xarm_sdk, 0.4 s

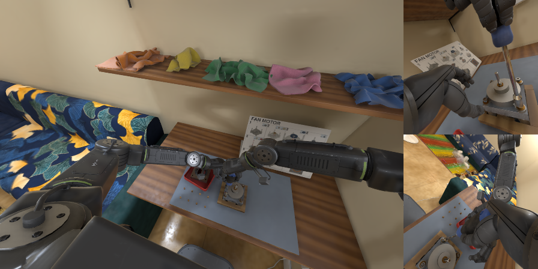R 403 3 244, -3 -7 -100, -16 99 -6, 21, tips 13 21 104, 20 54 106, 5 55 105, -9 36 47, -18 35 43. L 477 29 139, -4 -46 -89, -63 70 -33, 49, tips 13 -8 104, 20 -70 106, 5 -70 105, -8 -34 55, -18 -33 50. Base. Camera 129 27 756, 66 23 -71, 33 -94 0
right.set_servo_cartesian([402.7, 3.4, 244.4, -176.5, -2.1, -170.8])
right.set_gripper_position(225)
right.move_thumb(12.8, 21.0, 104.2)
right.move_index(20.1, 54.4, 105.7)
right.move_middle(5.3, 55.4, 105.2)
right.move_ring(-8.5, 35.9, 47.2)
right.move_little(-18.1, 34.6, 43.0)
left.set_servo_cartesian([476.9, 28.9, 138.8, -159.4, -18.3, -145.1])
left.set_gripper_position(516)
left.move_thumb(12.6, -8.5, 104.5)
left.move_index(19.7, -69.9, 105.6)
left.move_middle(5.4, -70.1, 105.4)
left.move_ring(-8.1, -33.9, 55.5)
left.move_little(-18.0, -32.6, 50.0)
base.move(0.0, 0.0, 0.0)

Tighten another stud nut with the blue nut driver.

right.set_servo_cartesian([403.3, 5.1, 241.7, -177.3, -2.1, -219.7])
right.set_gripper_position(65)
right.move_thumb(13.7, 30.8, 102.0)
right.move_index(18.6, 46.6, 103.5)
right.move_middle(4.6, 51.2, 104.2)
right.move_ring(-8.5, 35.7, 47.1)
right.move_little(-17.8, 34.6, 43.0)
left.set_servo_cartesian([478.1, 29.7, 138.4, -159.4, -18.3, -145.0])
left.set_gripper_position(523)
left.move_index(19.7, -70.0, 105.6)
left.move_middle(5.4, -70.2, 105.4)
left.move_ring(-8.1, -33.8, 55.2)
left.move_little(-17.9, -32.6, 50.1)
